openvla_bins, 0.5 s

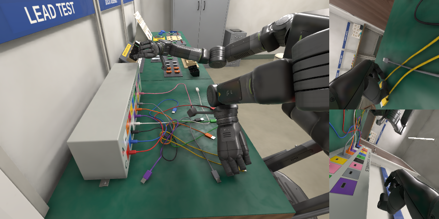R -134 -230 754, -89 31 -33, 41 21 -89, 10, tips 17 29 107, 18 65 108, 6 44 74, -10 41 66, -22 39 59. L 204 175 504, 43 82 38, 32 -53 78, 0, tips 17 -36 106, 19 -57 107, 6 -43 75, -10 -40 66, -21 -39 60. Base. Camera 431, -2 -83 -56

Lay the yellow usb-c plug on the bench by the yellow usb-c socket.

128 128 128 128 128 128 27 128 128 128 128 128 128 128 128 128 128 128 128 128 128 128 131 129 127 128 128 128 0 128 124 128 128 132 128 128 128 128 128 128 128 128 128 128 128 128 128
